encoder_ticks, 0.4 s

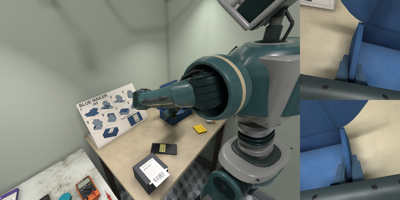R joints 10 -2 -12 94 -3 -69 4, 530 -135 39, 58 8 -81, 14 -99 1, 10. L joints 68 19 -111 90 30 -68 105, 501 73 23, 56 8 -83, 15 -99 0, 10. Torso joints 496. Base. Camera -188 521 615, 80 -39 -46, -48 -87 -10
2163,2023,1912,3120,2014,1264,2097,10,2824,2267,787,3071,2386,1279,3239,10,496,0,0,2048

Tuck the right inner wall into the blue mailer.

2160,2023,1911,3064,2014,1320,2101,8,2804,2254,775,3045,2351,1286,3260,8,495,0,0,2048
